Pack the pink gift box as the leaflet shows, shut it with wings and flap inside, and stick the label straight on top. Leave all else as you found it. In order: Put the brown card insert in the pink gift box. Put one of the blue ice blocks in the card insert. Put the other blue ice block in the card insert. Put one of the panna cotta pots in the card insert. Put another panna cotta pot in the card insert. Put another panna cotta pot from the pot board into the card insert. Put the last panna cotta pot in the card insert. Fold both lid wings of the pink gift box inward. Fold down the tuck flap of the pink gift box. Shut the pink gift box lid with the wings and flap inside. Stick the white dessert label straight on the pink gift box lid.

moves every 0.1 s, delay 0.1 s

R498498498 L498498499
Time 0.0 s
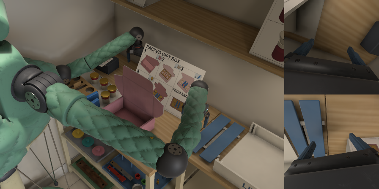C541 R569789531500600500415500553110e524715414 L495789660500600500416500553110e383776617

R499494497 L498496500
R499487498e499506504 L499488500e506485500
R499479498e499499504 L499480500e506476500
R498475497e499494504 L498475499e506472500
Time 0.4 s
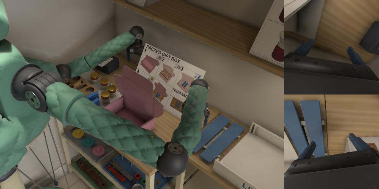C541 R569787531499600500415500553110e524714414 L495787660500600500415500553110e383775617

R497478497e499497504 L497478499e505475500
R499481497e499500505 L498482499e506475499
R499490497 L499491500
hold
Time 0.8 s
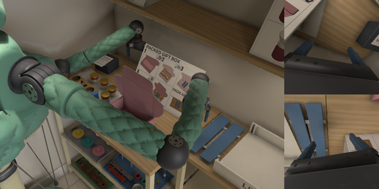C541 R569778531500600500415500553110e524705414 L495778660500600500416500553110e383766617

L499499500
hold
hold
R498497498
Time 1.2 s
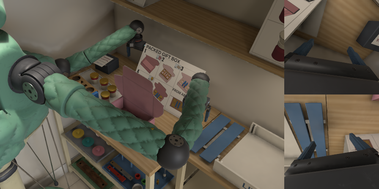C541 R569778531499600500415500553110e524704414 L495778660500600500416500554110e383765617

B497498502
B490494507
B482490513
B474485518
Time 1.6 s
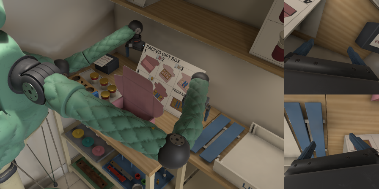C541 R569778532499600500415500552110e524704413 L493778660500600500415500552110e382765615

B468481522
R498497494 B462477527
R499498495 B455473532
B450470535
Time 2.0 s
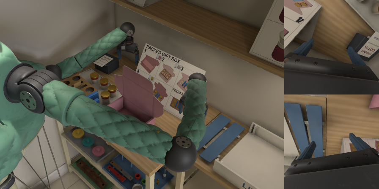C541 R565778530500600500411500546110e529702409 L480777652500600500411500546110e374765601

B446467538
B443465540
B442464541
R499498498 B440463543
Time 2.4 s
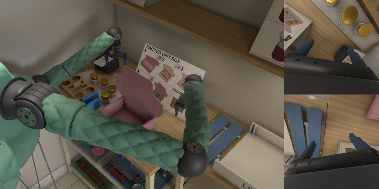C541 R561778527500600500407500536110e538703404 L464777641500600500407500537110e362765577

B440463542
B442464540
R499498499 B443464541
B447468538
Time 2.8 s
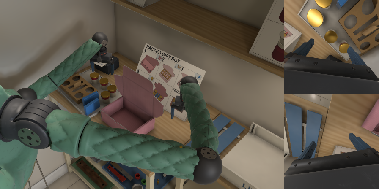C541 R556778524500600500403500524110e549704399 L445778624500600500403500525110e352765548

B451471534
R498498500 B455473532
B461476528
B468480523
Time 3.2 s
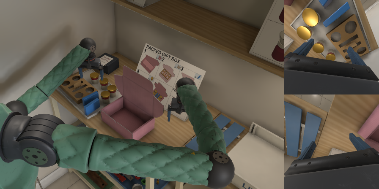C541 R551778521500600500401500513110e558705396 L429778607500600500401500513110e347765524

B475485518
B482490513
B490494507
hold
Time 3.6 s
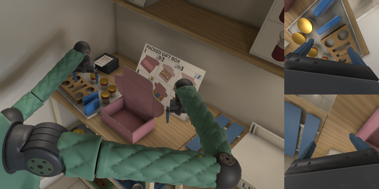C541 R549778520500600500400500508110e563706395 L424778600500600500400500508110e345765511

hold
hold
hold
hold
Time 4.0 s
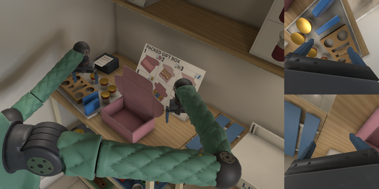C541 R549778520500600499400500508110e563705395 L423778600500600500400500508110e345765509

hold
hold
hold
hold
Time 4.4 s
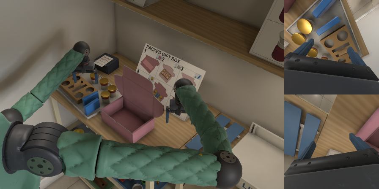C541 R549778520500600500400500508110e563704395 L424778599500600500400500508110e345765509

R498498498 L497498499
L495498500 B499499499
L492498502500499500500 B498498497
R501497496 L489498503 B497496495
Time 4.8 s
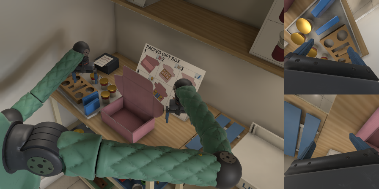C541 R549778519500600499400500508110e563705394 L423778600500600500400500508110e344765509

L485498505500499500500 B496495493
L482498506500498500500 B496494492
L477498509 B495493490
L474499511500498500500 B493492489
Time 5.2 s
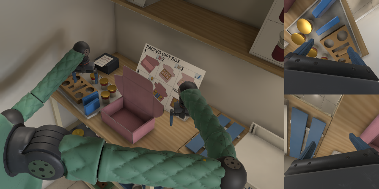C541 R554778513500600500401500510110e565704389 L423778600500600500400500508110e346766509

L472498511500497500500 B493491488
L469497511501497500500 B492490486
L466498513501497500500 B491490485
L465499514500497500500 B491489484
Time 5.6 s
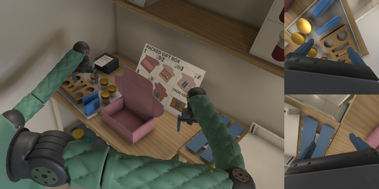C541 R563778502500600500401500514110e569704378 L423778600500600500400500508110e347766508

L462498516500497500500 B491488483
L461498516500496500500 B490488483
L460499517500496500500 B489487482
L459499516500496500500 B489487482
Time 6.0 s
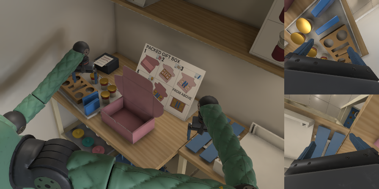C541 R573778488500600500402500519110e573704364 L423778600500600500400500508110e349767507

L460497515500497500500 B490487482
L459498517500497500500 B490487482
L461499517500496500500 B490487482
L461499516500496500500 B490488482
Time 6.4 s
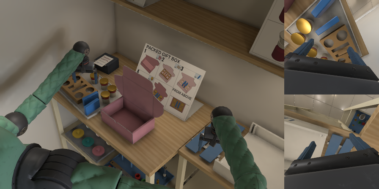C541 R584778471500600500403500524110e577704347 L423777600500600500400500508110e351767505

L462498515500497500500e481493509 B490488483
L462498515501497500500 B490488483
L464498514501497500500 B491489484
L468499512500497500500 B492490485
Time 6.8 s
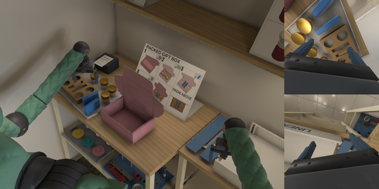C541 R593778455500600500404500529110e579704332 L423778600500600500400500508110e352766504

L470499513500497500500 B492490486
L472499512500498500500 B492491488
L476498510500498500500 B494492490
L478498508500498500500 B495493490
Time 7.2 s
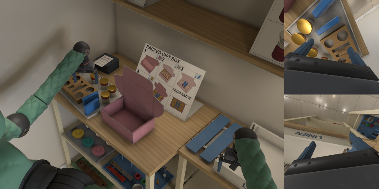C541 R599778443500600500406500533110e581704319 L423778600500600500400500509110e354766502

L482499507500498500500 B495494492
L485499505 B496495494
L488498503500499500500 B497497495
L493498502 B498498497
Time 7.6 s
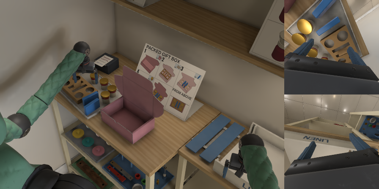C541 R603778435500600500406500535110e582704312 L424777599500600500400500508110e355765501

L496499501
L498499500
hold
hold
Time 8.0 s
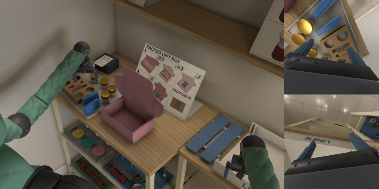C541 R603778434500600500407500536110e582704310 L424778599499600500400499508110e356765501

hold
R498498497 L496498503502504499500
L492497508504509499495
L489497513506512498500
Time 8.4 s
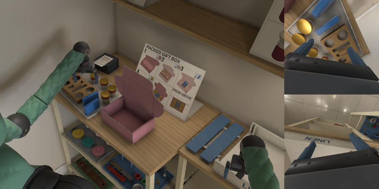C541 R603778434500600500407500536110e582704310 L423778600500600501401500511110e355765501

L488496515507515497478
L487496514507516497500
L485495513507516497478
L485495513507517496500
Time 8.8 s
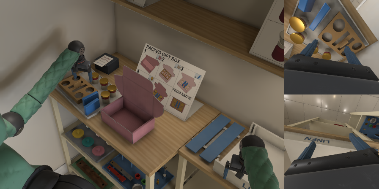C541 R603778434500600500407500536110e582704310 L418776607505599511406501534078e348764502

L484495513507517496478
L485497512507516496500
L485498512506516496491
L486499511506516496500
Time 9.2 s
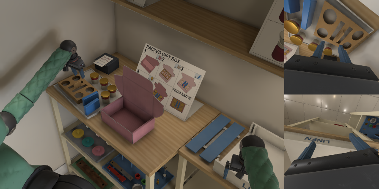C541 R603778434500600500407500536110e582704310 L412775612514597518417501556037e339764503

L488499510506514496500
L490500508504512497500
L492501506503509497500
L494506504503507498500
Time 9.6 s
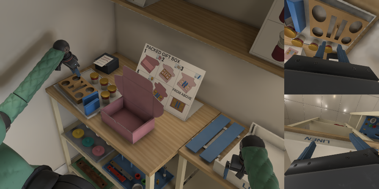C541 R603778434500600500407500536110e582705310 L408776617523595521430500572037e332764503

L495512502502505499497
L497511502
L498509500
L498508499
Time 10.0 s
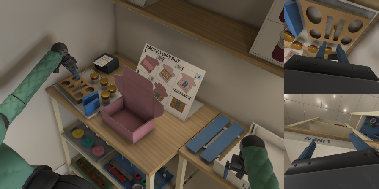C541 R603778434500600500407500536110e582705310 L406780618525594522435500576034e330765502

L498508499
hold
L499500499
hold
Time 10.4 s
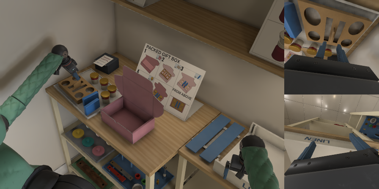C541 R603778434500600500407500536110e582705310 L406783618525594522435500576034e330766501

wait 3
L498498498
L498497498
L498498499
hold
hold
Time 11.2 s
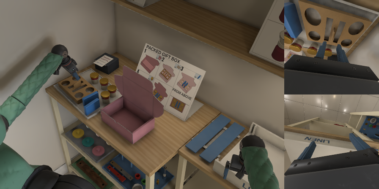C541 R603778434500600500407500536110e582705310 L406783618525594522435500576034e330766501

L499507500500500499500
L499515500
L499519500
L499517500
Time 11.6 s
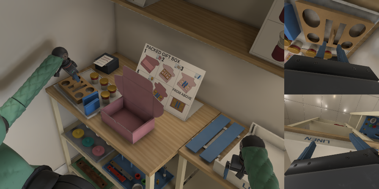C541 R603778434500600500407500536110e582705310 L406788618526594522435500576034e330767500

L499516499
L499515499
L499514499
L499512499
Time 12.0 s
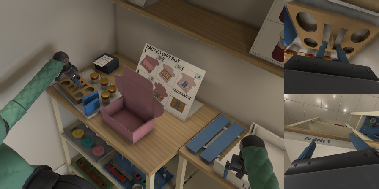C541 R603778434500600500407500536110e582705310 L406795618526594522435500576034e330769498

L499507499
hold
hold
L499499500500500500466
hold
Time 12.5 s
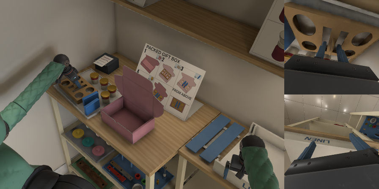C541 R603778434500600500407500536110e582705310 L406798618526594522435500576034e330770497

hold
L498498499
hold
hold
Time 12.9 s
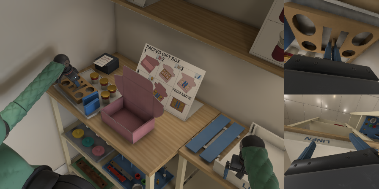C541 R603778434500600500407500536110e582705310 L406798618526594522435500576004e330770497

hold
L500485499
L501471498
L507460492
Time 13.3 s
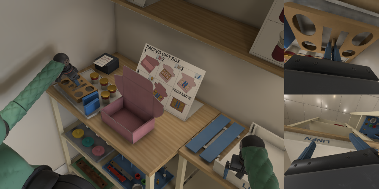C541 R603778434500600500407500536110e582705310 L407794618526594522435500576004e330770498

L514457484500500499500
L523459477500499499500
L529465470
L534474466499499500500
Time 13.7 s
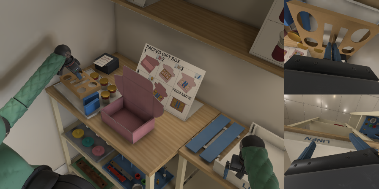C541 R603778434500600500407500536110e582705310 L414777611527594523434500575004e332768499

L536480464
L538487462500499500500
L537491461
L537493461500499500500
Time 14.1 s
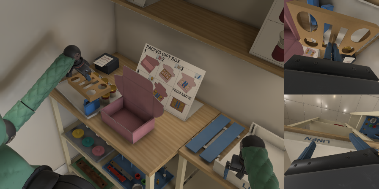C541 R603778434500600500407500536110e582705310 L431770595526594523433500574004e338771497

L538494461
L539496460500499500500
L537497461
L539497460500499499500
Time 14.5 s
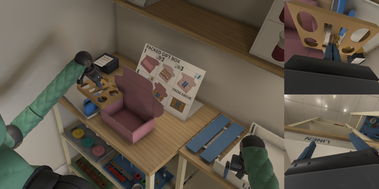C541 R603778434500600500407500536110e582705310 L448768578525594524431500573004e347776493

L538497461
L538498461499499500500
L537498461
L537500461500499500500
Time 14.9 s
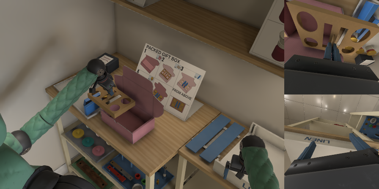C541 R603778434500600500407500536110e582705310 L463768563525594524431500572004e358780488

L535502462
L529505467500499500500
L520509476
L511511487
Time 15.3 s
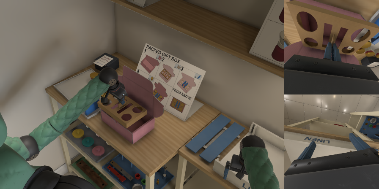C541 R603778434500600500407500536110e582705310 L479770546524594525429500571004e368782482

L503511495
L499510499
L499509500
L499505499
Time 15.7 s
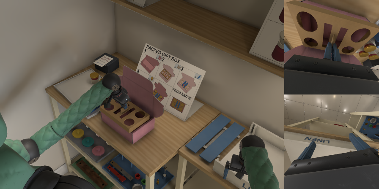C541 R603778434500600500407500536110e582705310 L481775544524594525429500571004e369785479

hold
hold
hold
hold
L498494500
